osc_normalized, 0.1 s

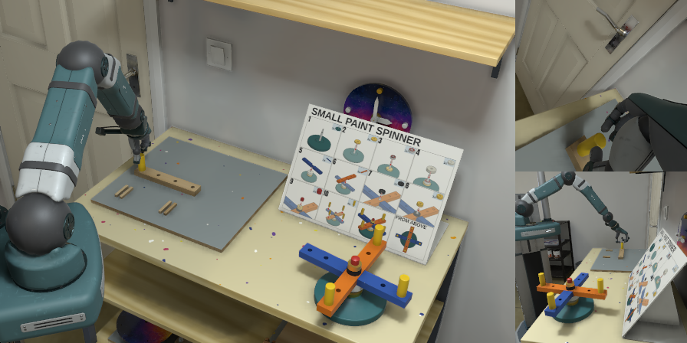R 300 609 71, 0 0 -100, 39 92 0, 16, tips 17 25 106, 17 68 108, 6 44 74. Camera 171 -995 1135, 23 78 -57, 96 -27 2

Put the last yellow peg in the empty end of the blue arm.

[0.003, -0.002, -0.004, 0.000, 0.000, 0.000, 0.67, 0.000, 0.000, 0.000, 0.000, 0.000, 0.000, 0.000, 0.000, 0.000]
